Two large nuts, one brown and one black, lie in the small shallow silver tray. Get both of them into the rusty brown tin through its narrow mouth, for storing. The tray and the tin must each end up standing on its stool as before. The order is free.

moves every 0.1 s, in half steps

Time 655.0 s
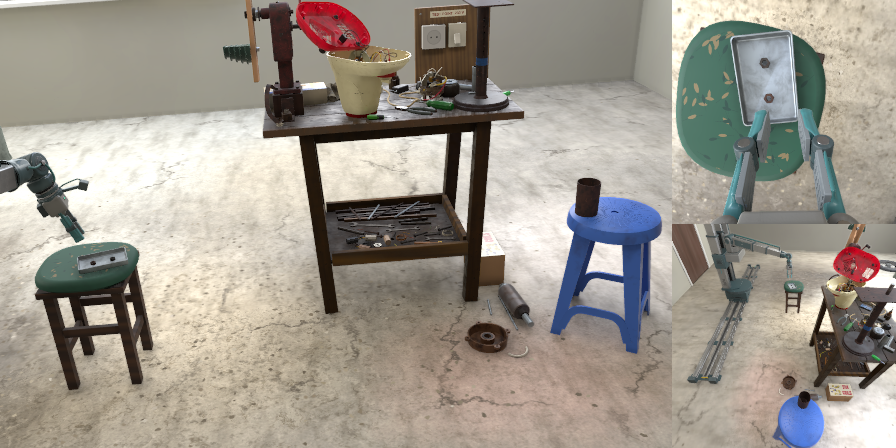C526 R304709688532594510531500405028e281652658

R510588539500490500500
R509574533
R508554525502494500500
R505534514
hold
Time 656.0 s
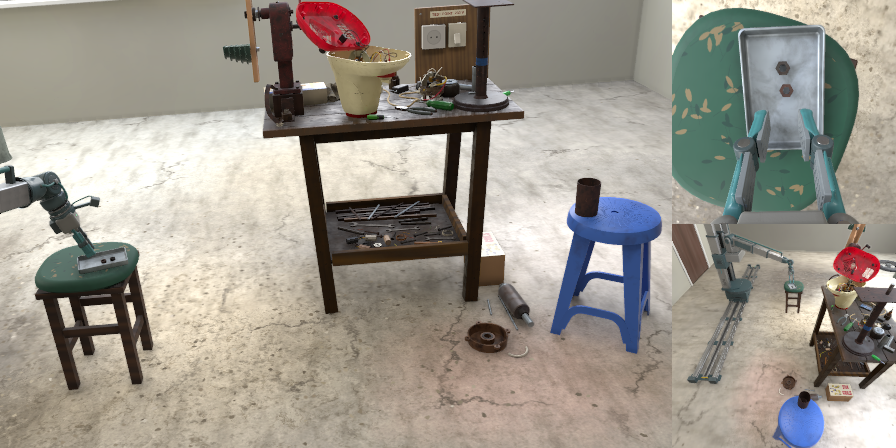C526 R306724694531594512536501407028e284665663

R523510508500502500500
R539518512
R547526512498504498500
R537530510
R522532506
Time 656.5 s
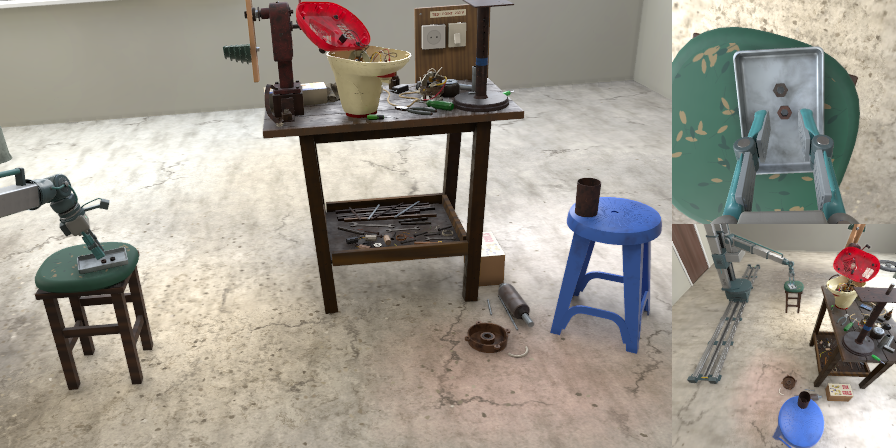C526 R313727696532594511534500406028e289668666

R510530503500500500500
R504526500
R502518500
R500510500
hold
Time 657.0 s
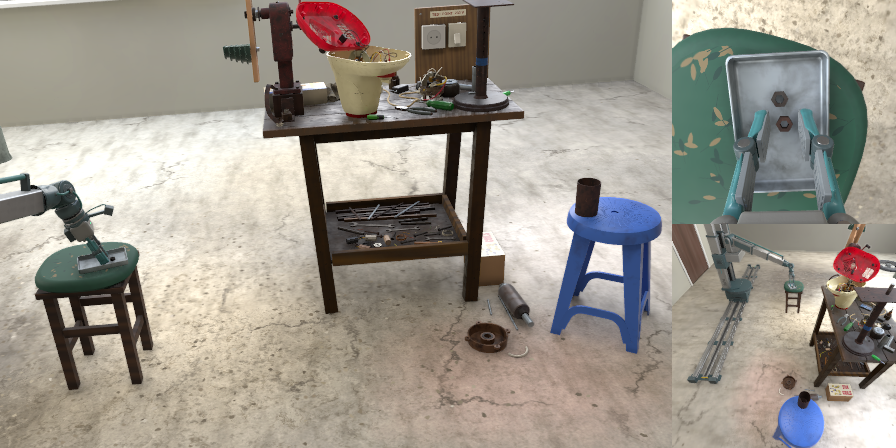C526 R314732696532594511534500406028e290672666

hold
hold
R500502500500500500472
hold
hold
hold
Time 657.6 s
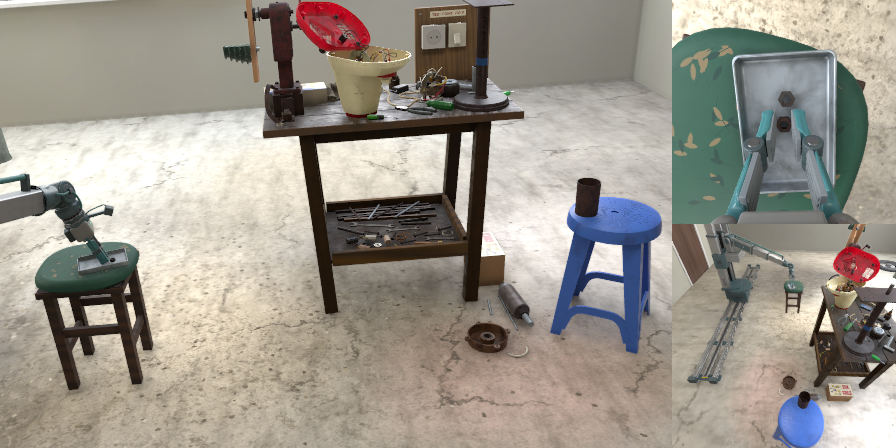C526 R314732696532594511534500406014e290672666

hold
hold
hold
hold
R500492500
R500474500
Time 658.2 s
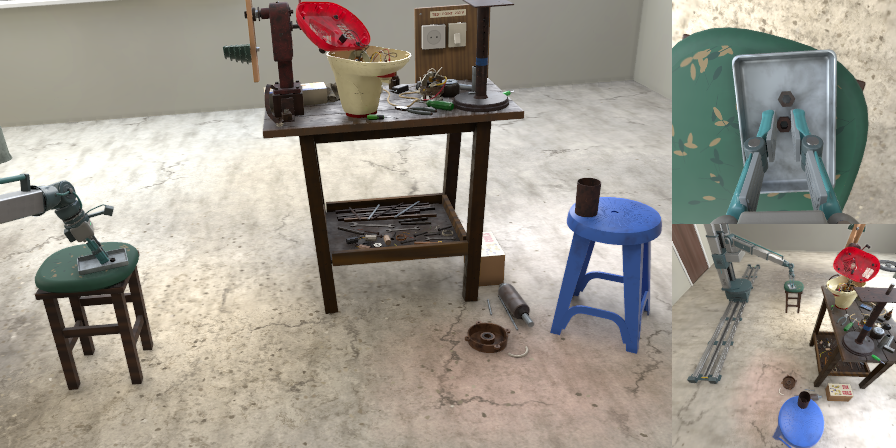C526 R314732696532594511534500406014e290672666

R502448502
R507422507
R516404518500498500500
R529396529500494498500
R542396542500492498500
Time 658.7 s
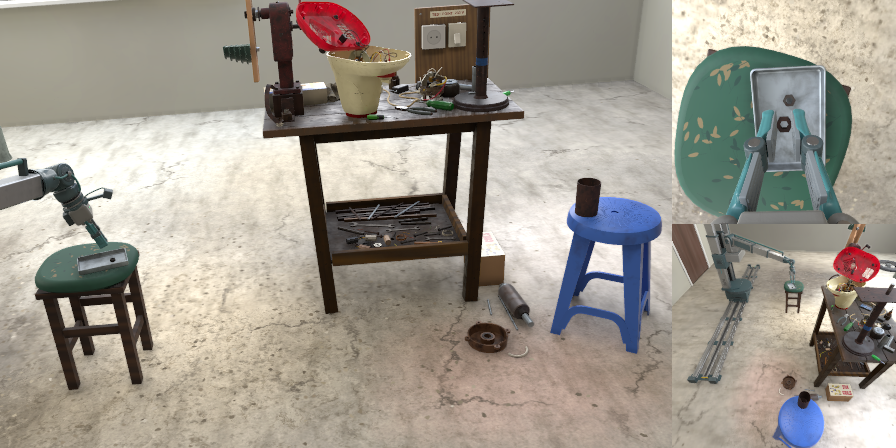C526 R316718699532594512535500406014e292660668

R555398553502490498500
R563400562502490498500
R568402569502488496500
R566406566500488496500
R564410562500490496500
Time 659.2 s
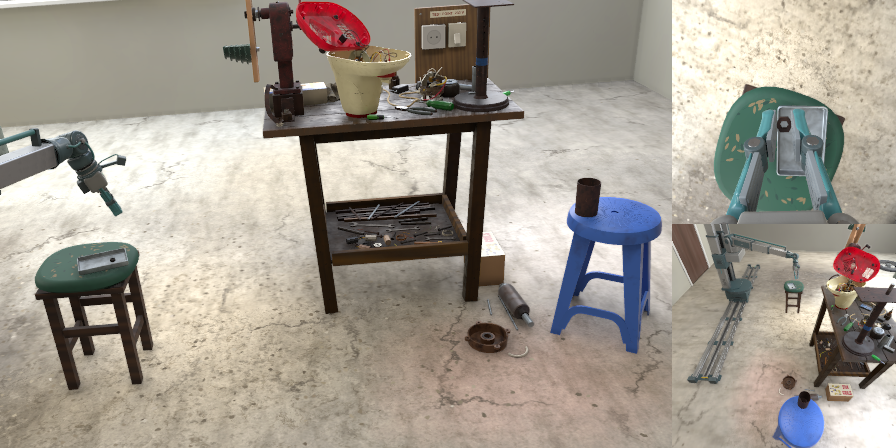C526 R328698710532594515542500409014e303643678

R553424553502492498500
R540442540502494498500
R526464526
hold
R506494505500498500500
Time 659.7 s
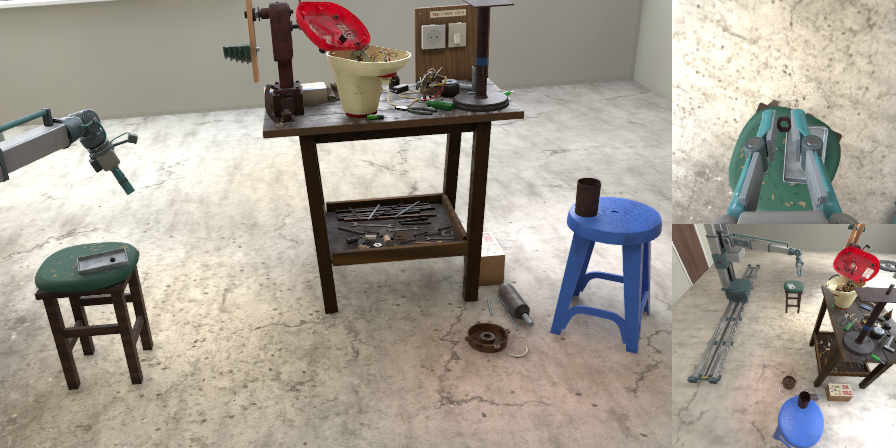C526 R336687718532593517546500411014e309633685

hold
hold
R500500500
hold
B500499500
B500497500
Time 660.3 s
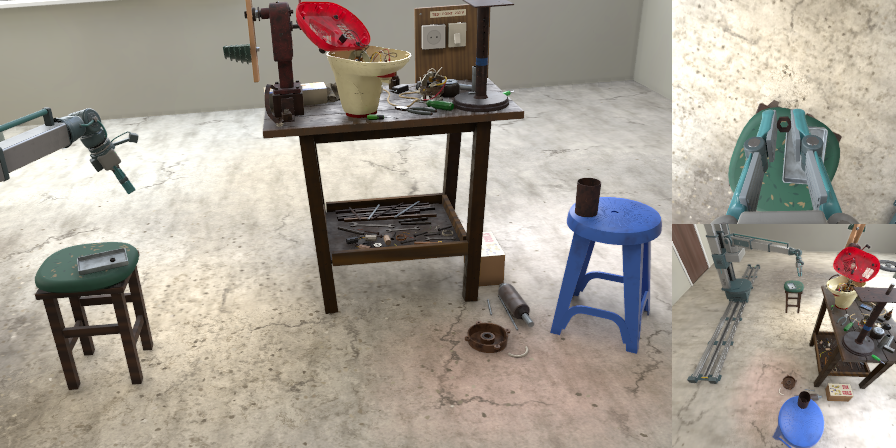C526 R336686718532593517546500411014e310633685

B500493500
B500488500
B500484499
B500481499
B500478499
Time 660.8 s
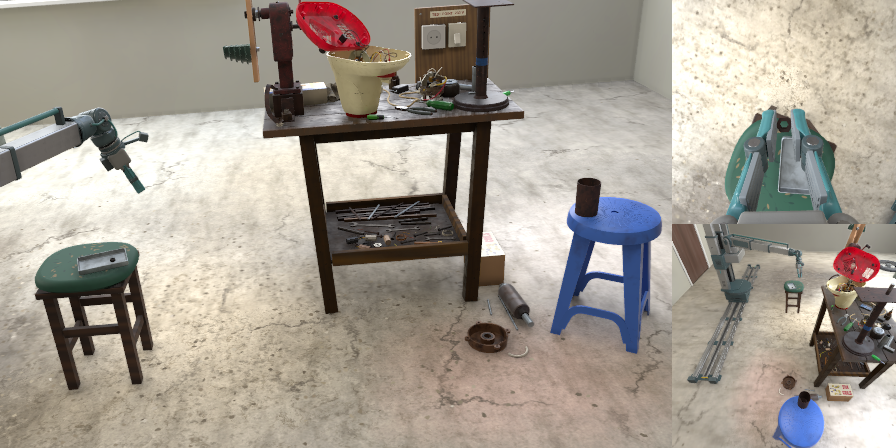C526 R344686719532593517546500411014e317633685

B500474500
B500470499
B500466499
B500462499
B501459499
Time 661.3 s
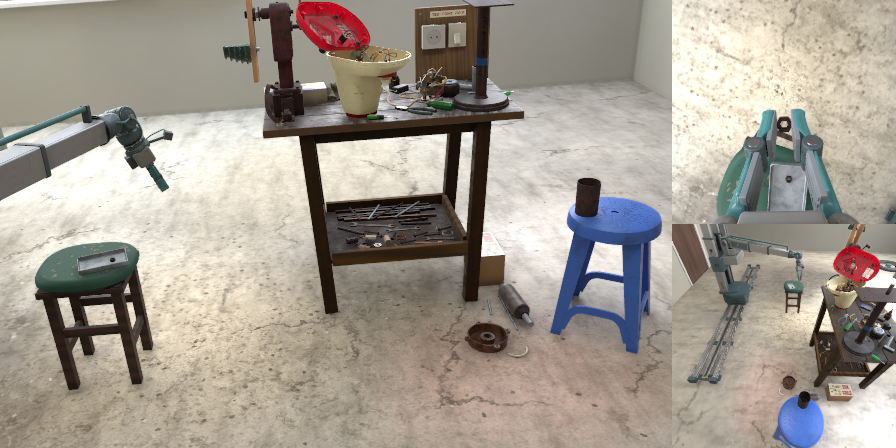C526 R363686719532593517546500411014e335633686

B501457499
B500454499
B500450498
B500447498
B501444498
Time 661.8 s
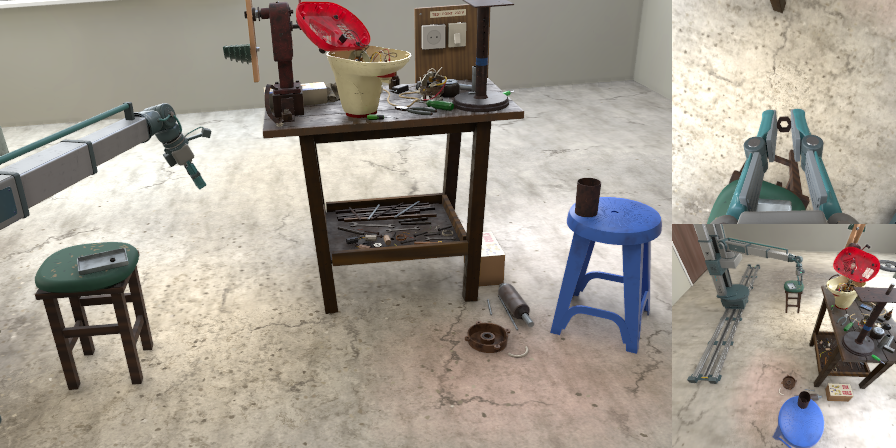C526 R391686720532593517545500411014e362633687

B501442499
B500440499
B501437498
B502435498
B501433498
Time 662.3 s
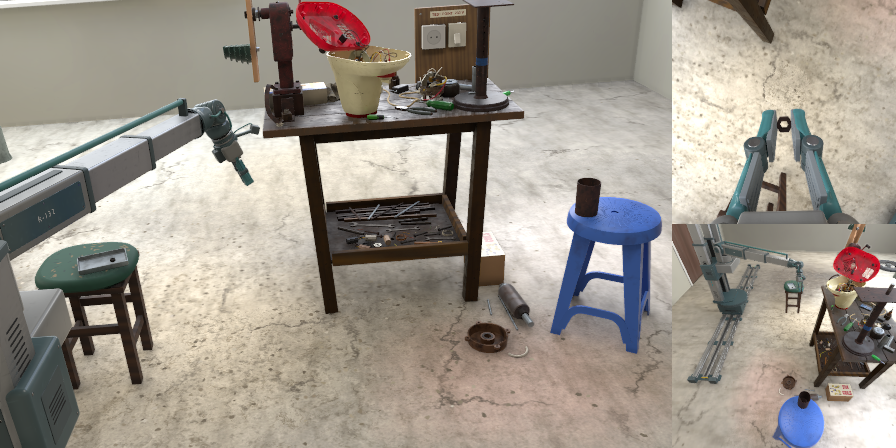C526 R427687722532593516545500411014e397633689

B501432498
B501430498
B501428498
B502427498
B502426498
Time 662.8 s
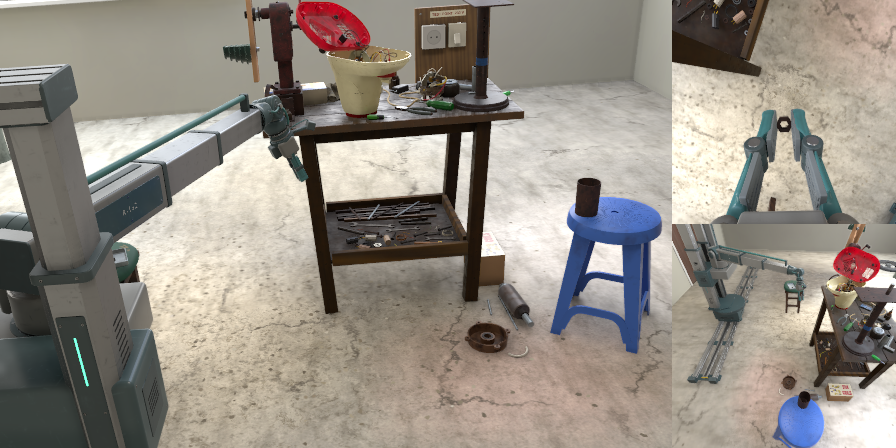C526 R468687724533593516544500410014e437633691

B502426498
B502425498
B502424498
B503424498
B503424498
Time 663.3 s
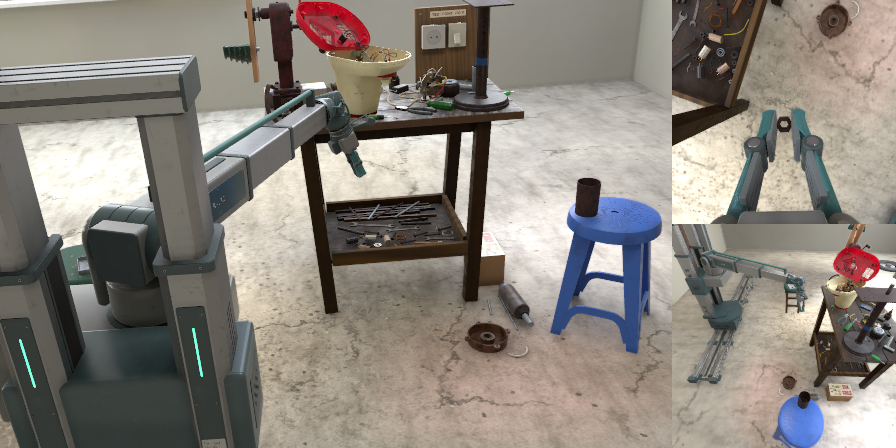C526 R511687726533593516543500410014e479633693

B502424497
B502425497
B503425498
B503426498
B503427498
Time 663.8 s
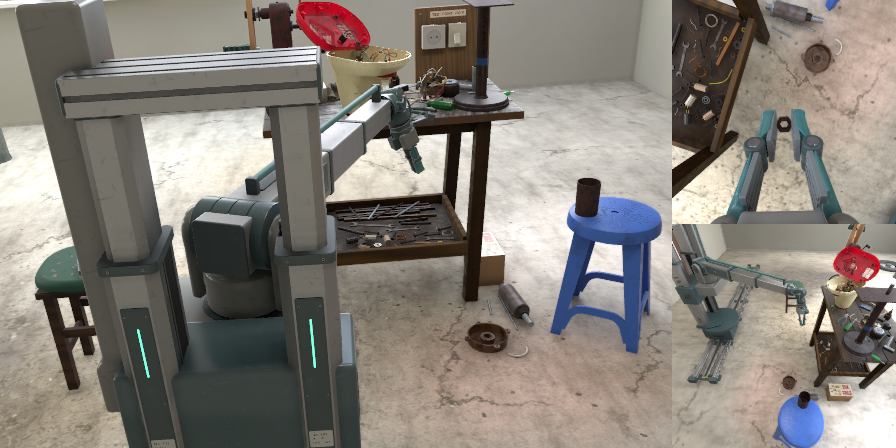C526 R554687727533593516542500409014e522633695

B503428498
B503429498
B503431498
B503433498
B504435498
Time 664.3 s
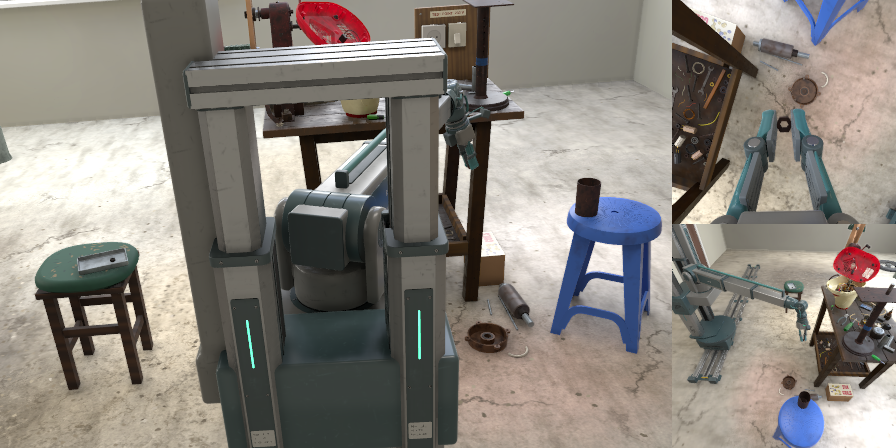C526 R593686729533593515542500409014e562633696

B504437498
B503439499
B502441499
B503444498
B504447498
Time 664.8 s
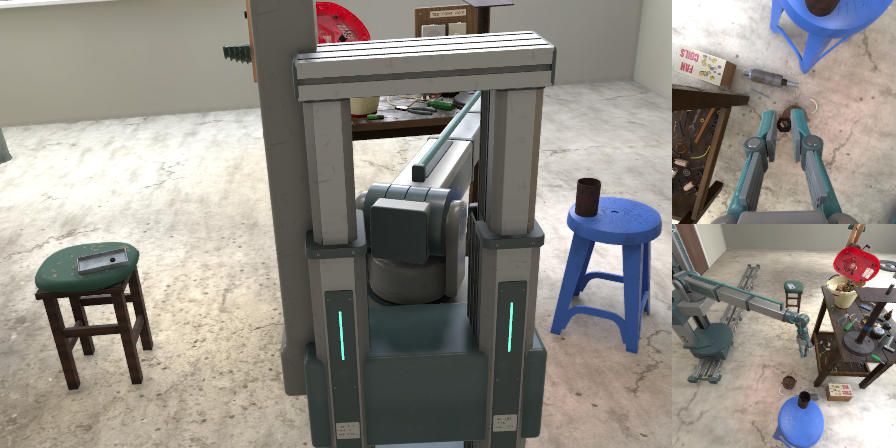C526 R627686730533593515541500409014e596633698

B503449499
B502452499
B502456498
B503459498
B503462499
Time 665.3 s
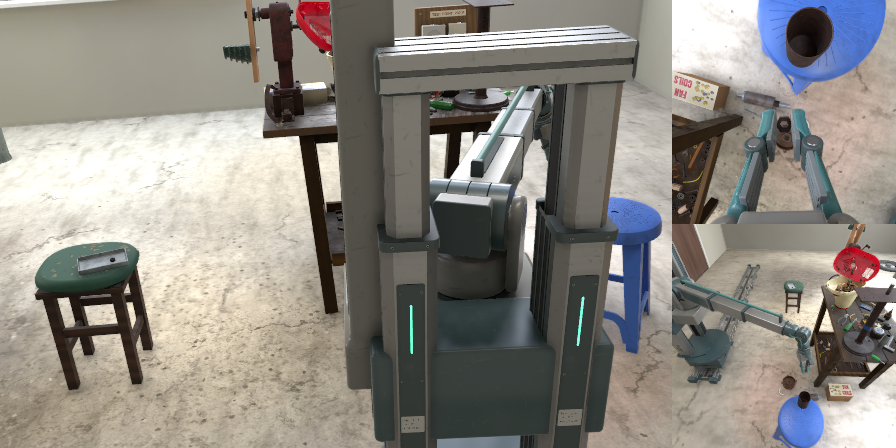C526 R653687731533593515541500409014e623633699

B502465500
B502469499
B502473499
B501476499
B501480500
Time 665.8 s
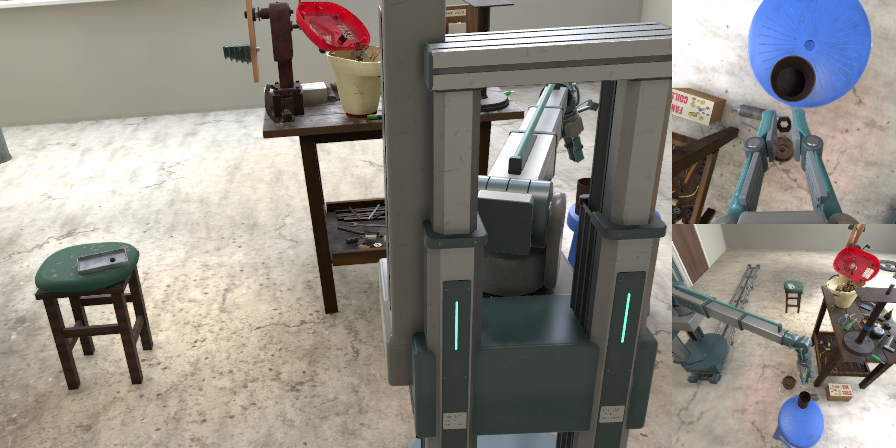C526 R669686732533593515540500409014e640633700

B501484500
B501491500
hold
hold
hold
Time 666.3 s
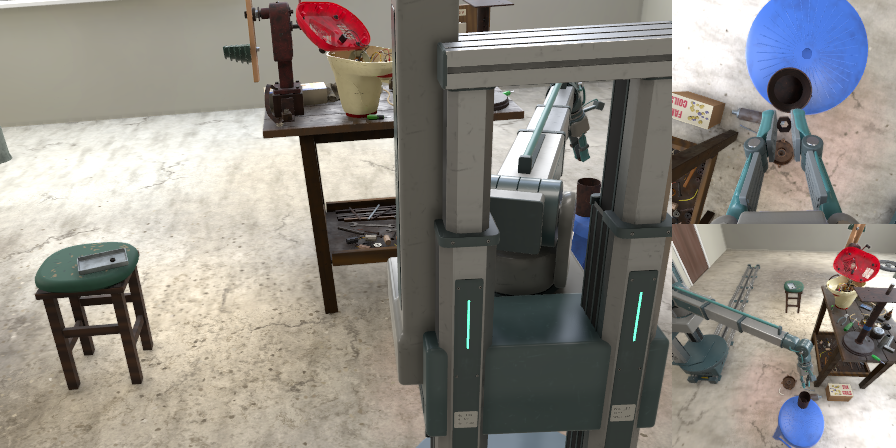C526 R672686732533593515540500409014e644633700

hold
R506510501497500506500
R512520501495500512500
R522540504490500521500
R529554507487500531500
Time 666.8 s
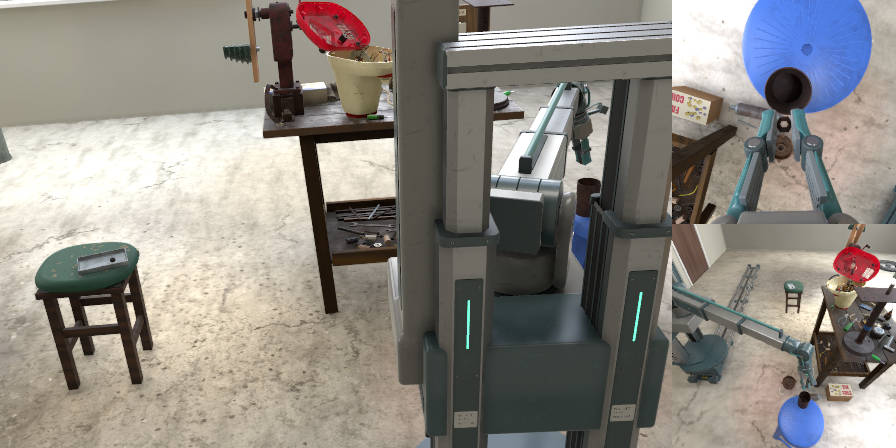C526 R674690732527596512540500409014e648634702

R535568507485500537500
R537574508482500539500
R530584505485500537500
R520590502487500531500
R512592501
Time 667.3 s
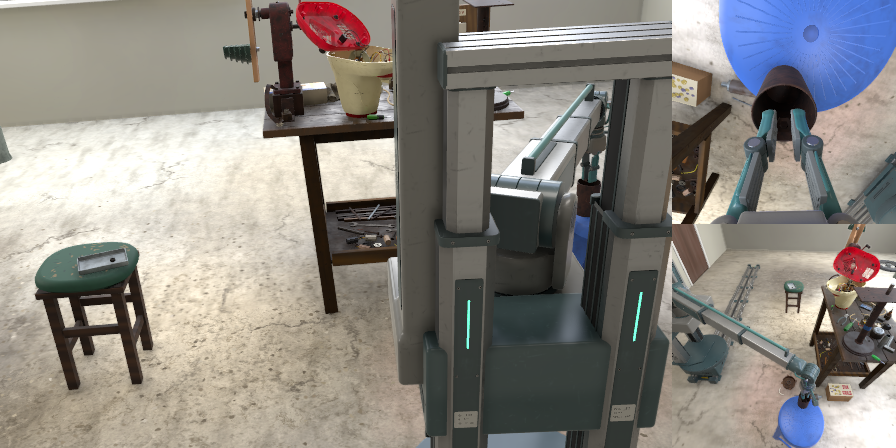C526 R680706733503600501540500409014e666646710

R504586500495500512500
R502584500
R500578500
R500568500500500500500
R500552500
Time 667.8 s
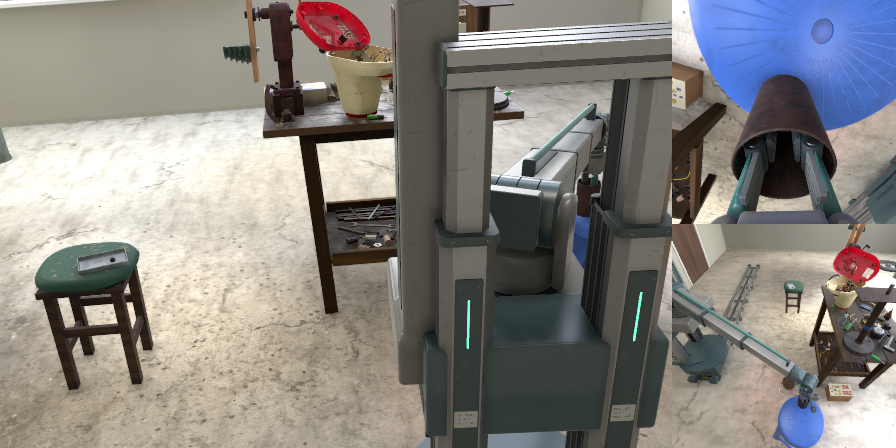C526 R680722734500600500540500409014e669660712

R500532500
hold
hold
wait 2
R500500500500500500510
R500500500500500500505
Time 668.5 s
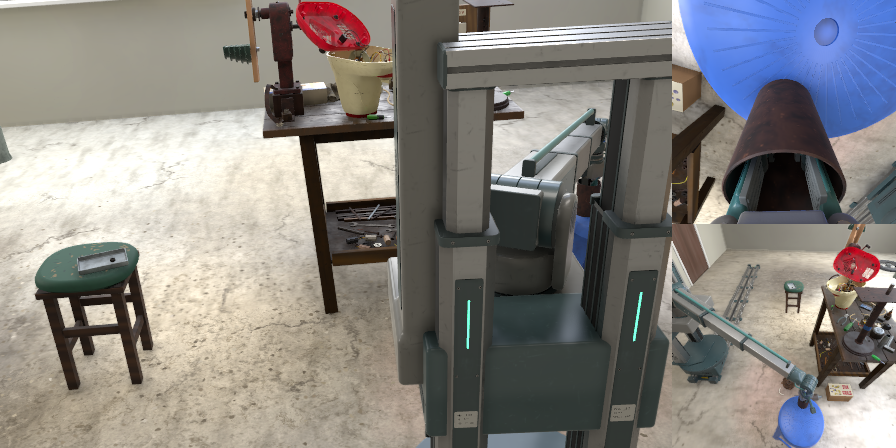C526 R680725734500600500540500409014e669664712

hold
hold
hold
hold
R500490500
R500470500
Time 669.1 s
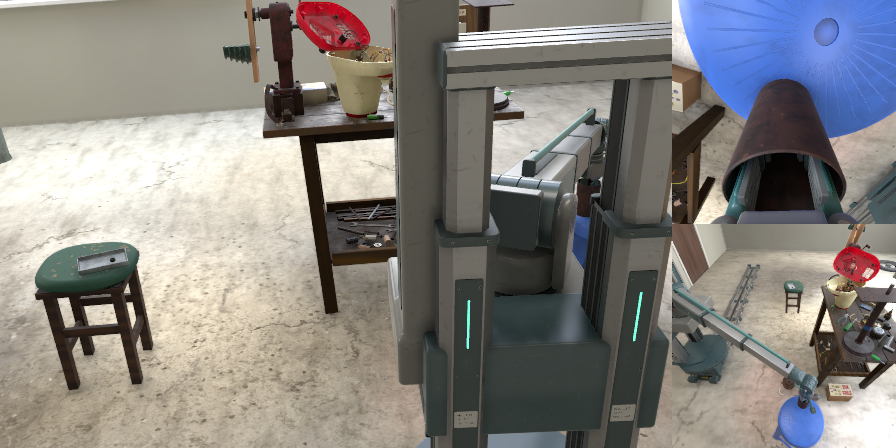C526 R680725734500600500540500409019e669664712

R500442500
R500416498
R500400498503500494500
R498390498507500485500
R492396497513500473500
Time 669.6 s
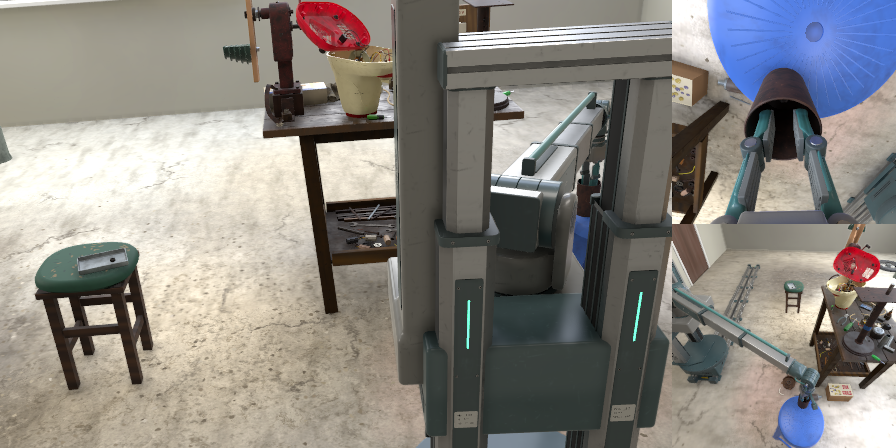C526 R680709733503600501540500409019e668650710

R486412495515500465500
R481432492516500461500
R481446492516500461500
R485458493515500467500
R486470495512500475500
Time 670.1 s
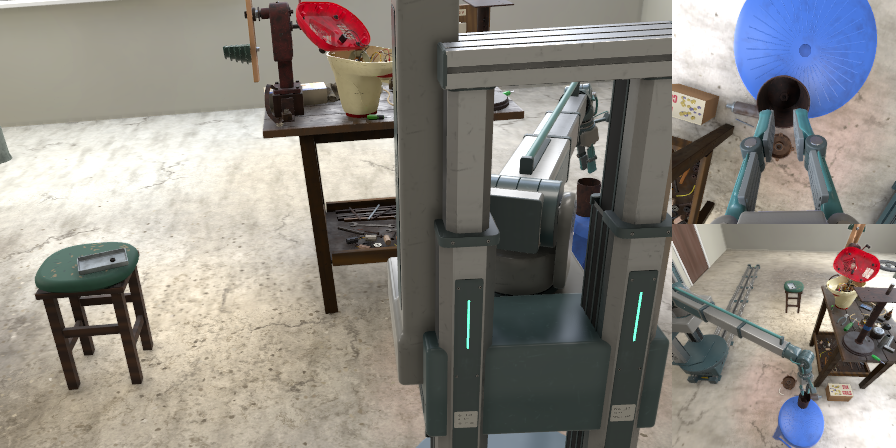C526 R677695732526596512540500409019e652639703

R490480497508500483500
hold
hold
hold
hold
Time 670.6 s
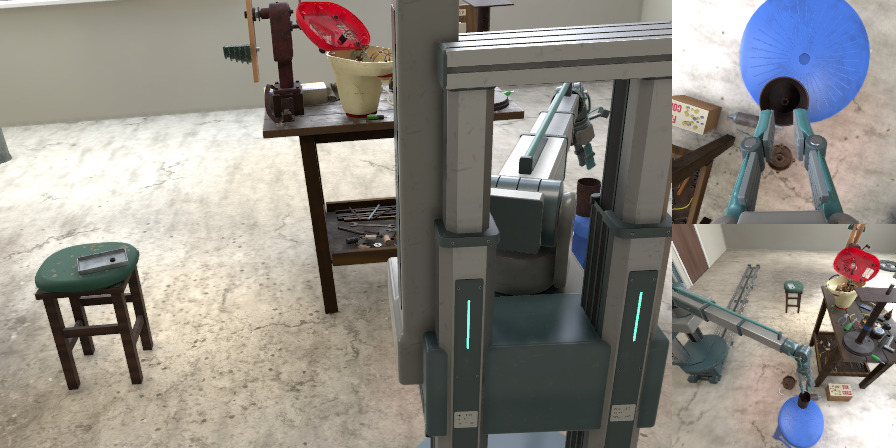C526 R676692732534593515540500409019e648638700

hold
B499502500
B499506500
B500511500
B499516501
B498520501
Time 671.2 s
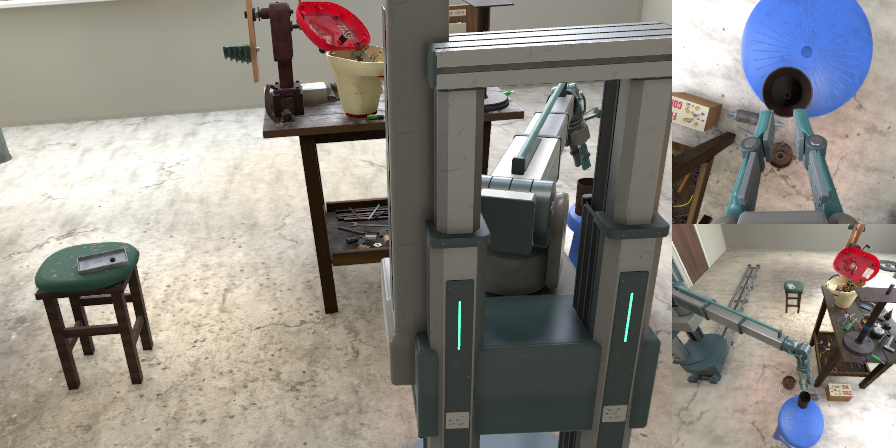C526 R672693731533593515541500409019e643638700

B499524501
B499528501
R500500500 B497532501
B497536501
B498539501
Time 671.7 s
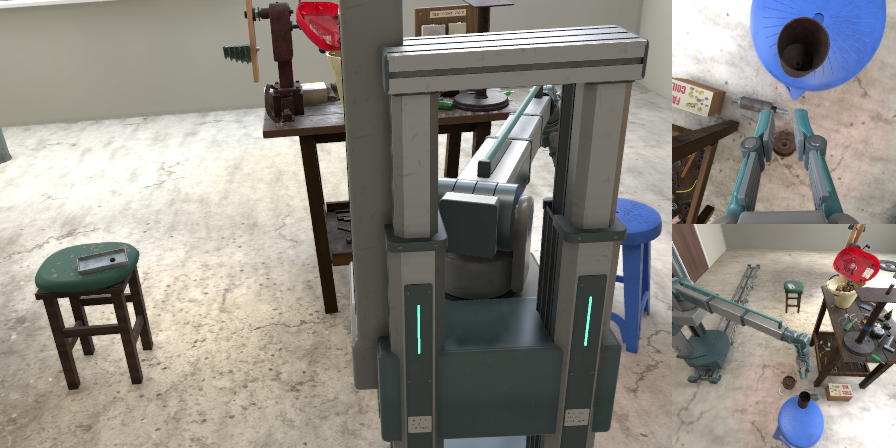C526 R655692731533593515541500409019e626638699

B498543501
B497547502
B497551502
B497554502
B497556502
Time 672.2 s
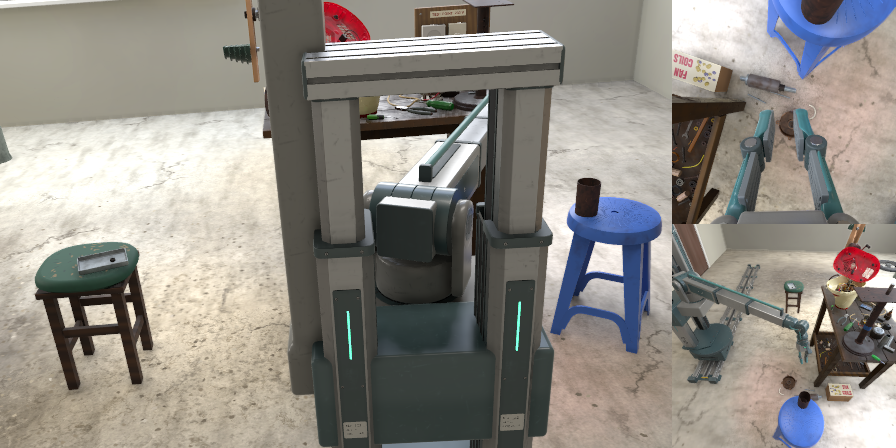C526 R627693730533593515541500409019e599638698

B497559502
B496562502
B496565502
B497567502
B497568502
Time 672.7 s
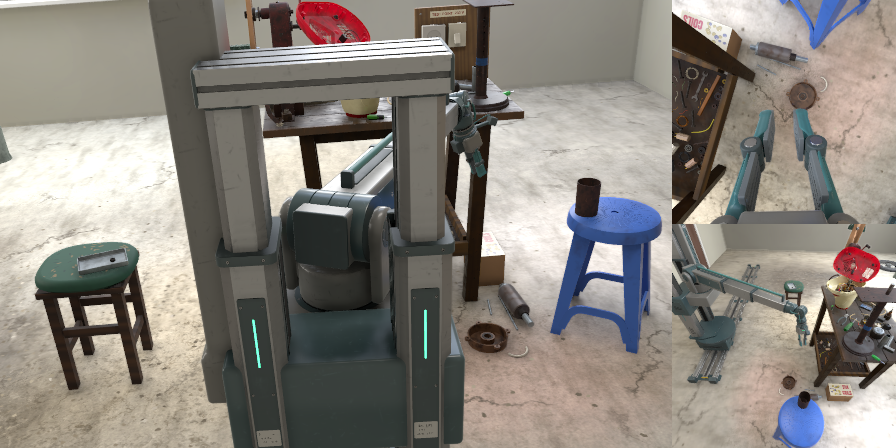C526 R591693728533593515542500409019e563638696

B497570503
B497572503
B497573502
B497574502
B497575503
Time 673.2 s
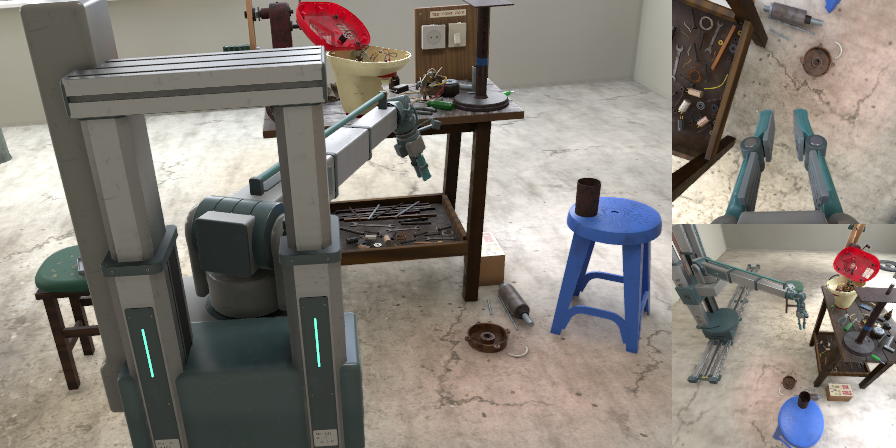C526 R550693727533593516543500410019e522638695

B497575503
B497575502
B498575502
B498575503
B497575503
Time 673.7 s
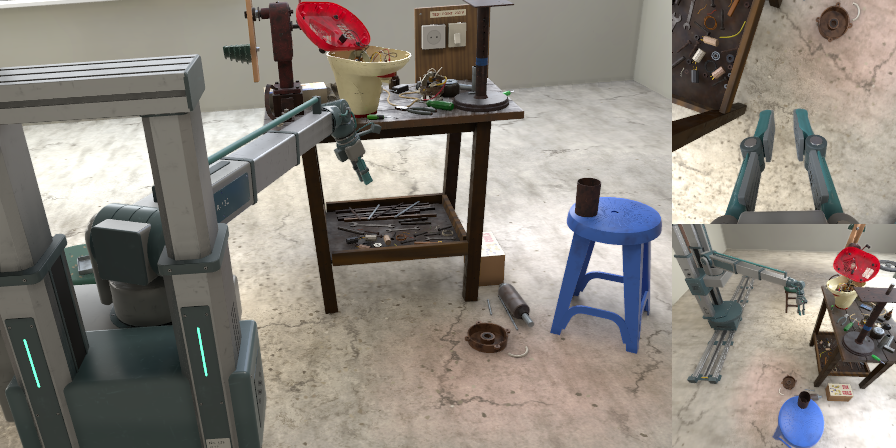C526 R506693726533593516544500410019e479638693

B498574502
B499572502
B498571503
B498569503
B499568502
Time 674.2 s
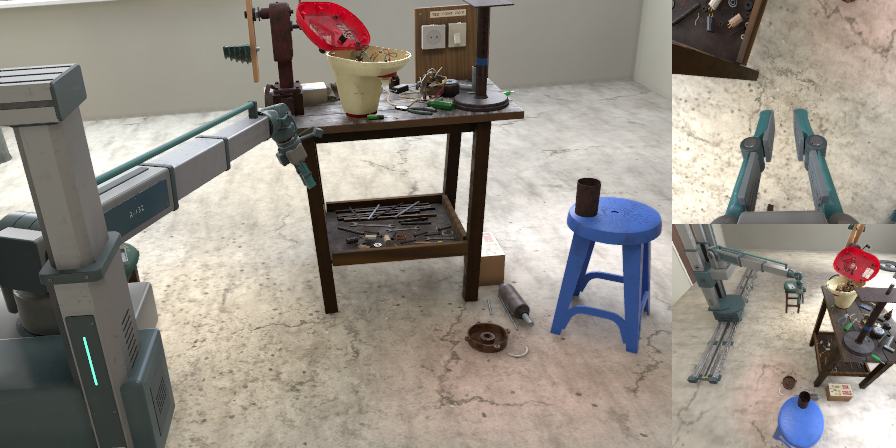C526 R464692724533593516545500411019e437638691

B499565502
B499563502
B499560502
B499558502
B500555502
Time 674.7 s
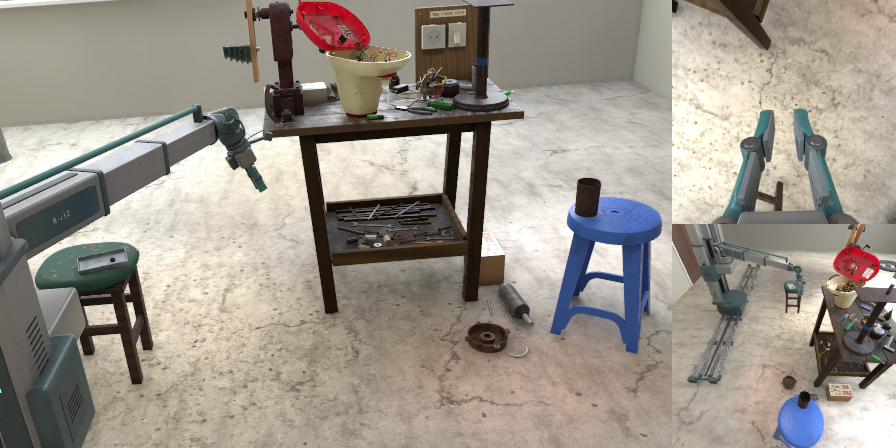C526 R429692723533593517545500411019e402638690

B500552502
B499548502
B499545501
B500541501
B500537501
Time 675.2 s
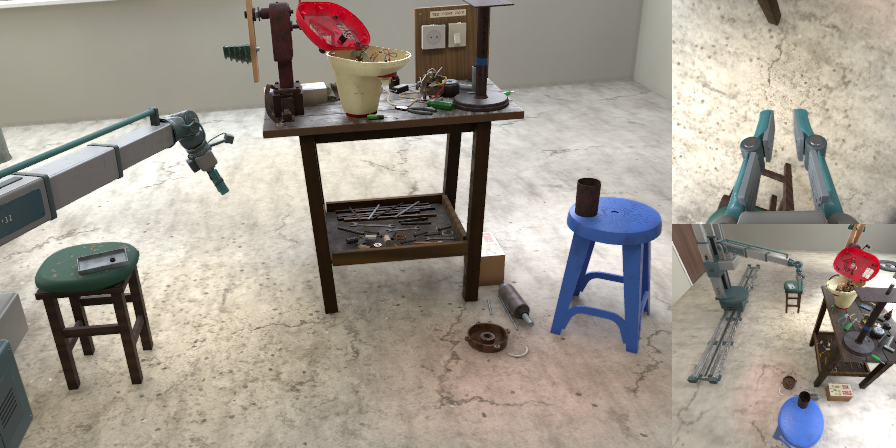C526 R402692722533593517546500411019e375638688

B500533501
B500530501
B500526501
B500521501
B500516501
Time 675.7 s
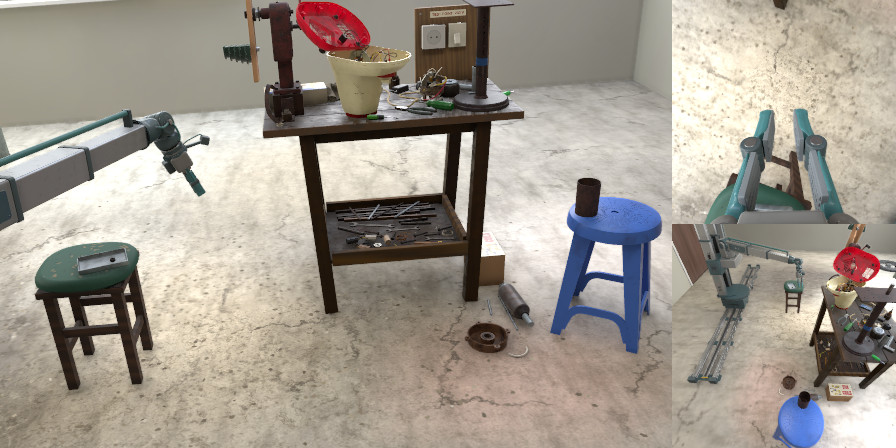C526 R385692721533593517546500411019e359638688

B500512500
B500508500
hold
hold
hold
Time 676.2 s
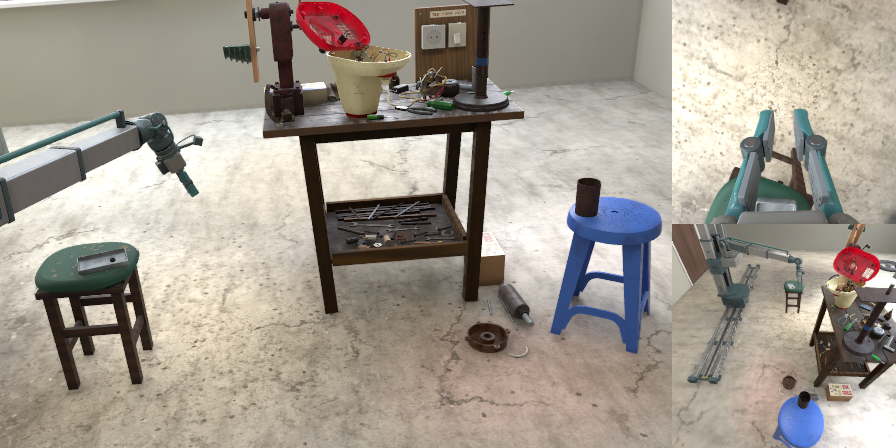C526 R382692721533593517546500411019e355638688

hold
R483506492500496500509
R459514484500492500500
R426526473500488500500
R399536462498482502500
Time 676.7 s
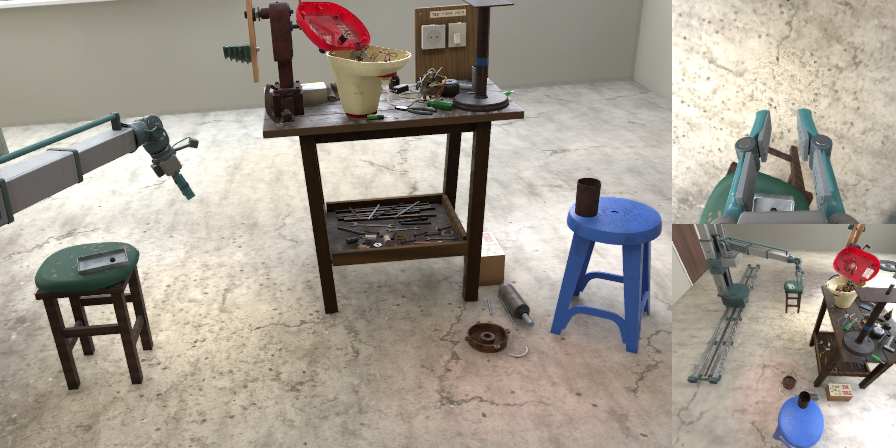C526 R377694719532593518549500413028e351640685

R382542455498480502500
R374544452498478502500
R370546452500476502500
R370548452498476502500
R370552452498476502500
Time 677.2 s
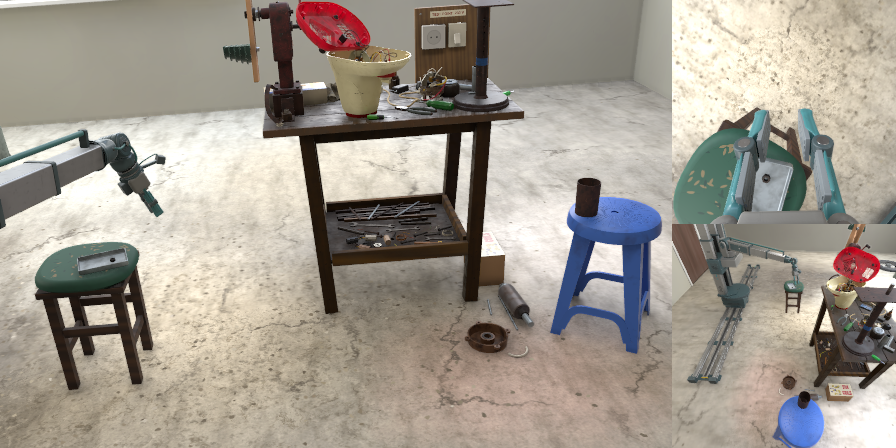C526 R352703710528594522562499421028e331647673

R374554452498476502500
R380562455498478504500
R387568457500478504500
R401576463500478502500
R417580468500480502500
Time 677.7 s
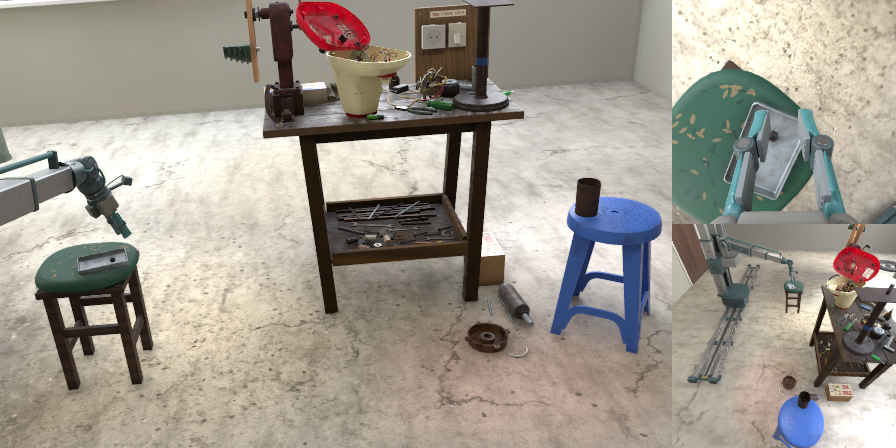C526 R329716701523594525573500432028e312658663

R438568476498484502500
R457552484498490502500
R477530492
R488516495500496502500
hold
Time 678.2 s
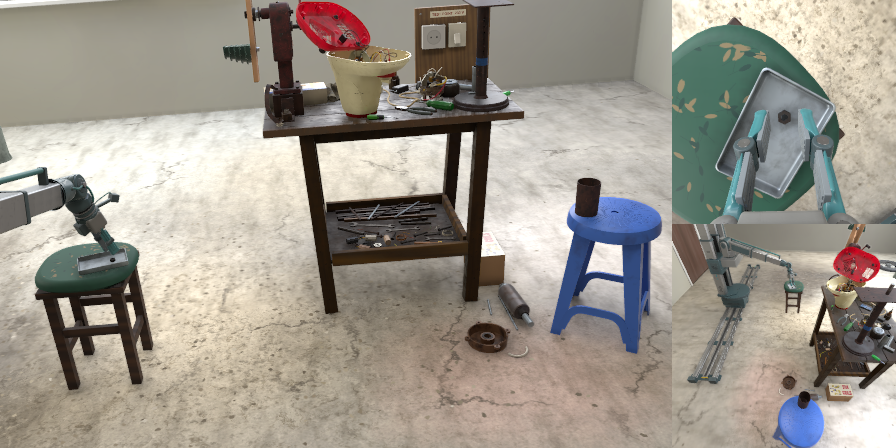C526 R320725698521594526578500438028e306666659

hold
R500500500500500500500
hold
R500502500
R502508502
R502516502
R504524504
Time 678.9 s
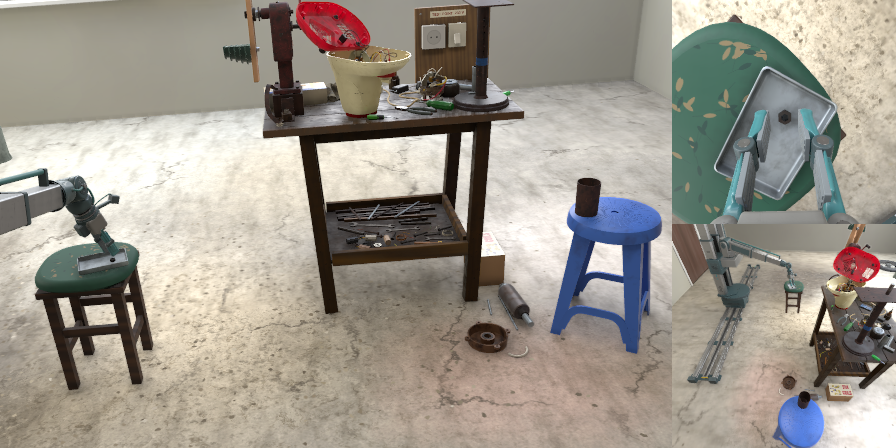C526 R320727698520594526579500438028e306667659

R504528504
R504528504
R504524502
R502516502
hold
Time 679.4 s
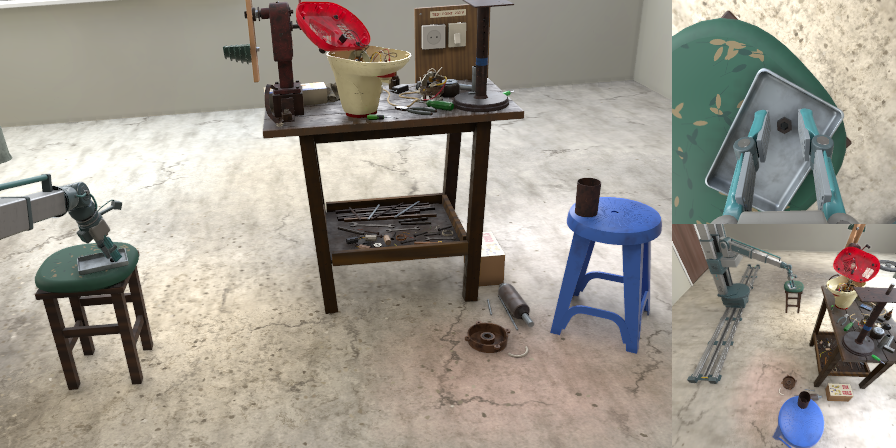C526 R321732698520594526578500438028e307671660

hold
hold
hold
R500500500500500498472
hold
hold
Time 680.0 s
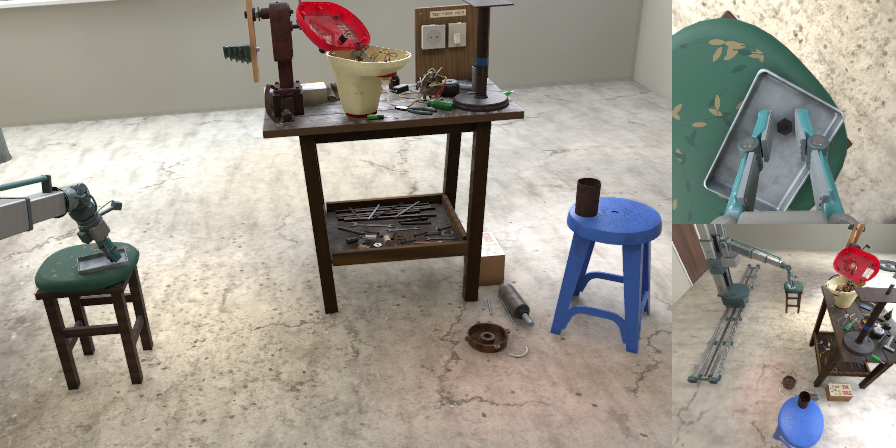C526 R321732699521594526578499438017e306672660

hold
hold
hold
R500490500
R500472500
